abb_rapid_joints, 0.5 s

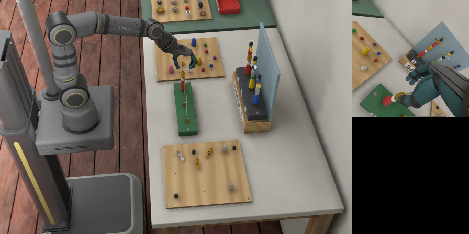R joints -11 -5 5 117 -18 33 29, 465 97 142, 0 0 -100, 100 -2 0, 35, tips 13 16 105, 20 63 106, 6 63 105. Torso joints 491. Base. Camera 360 -1191 1286, 3 67 -74, 100 -8 -3
MoveAbsJ [-10.8,-4.8,4.9,117.2,-17.9,33.2,29.1], vmax, fine, tool0;
g_MoveTo 34.7;
Set_thumb [12.8,15.6,104.7];
Set_index [20.1,63.0,105.7];
Set_middle [6.0,62.7,105.2];
Set_torso [491.5];
Set_base [0.0,0.0,0.0];

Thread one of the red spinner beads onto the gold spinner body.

MoveAbsJ [-20.4,19.5,8.4,99.6,-42.3,38.4,67.3], vmax, fine, tool0;
g_MoveTo 36.6;
Set_thumb [13.0,15.0,104.7];
Set_index [20.1,64.0,105.6];
Set_middle [5.9,63.6,105.2];
Set_base [-0.1,-0.1,0.0];
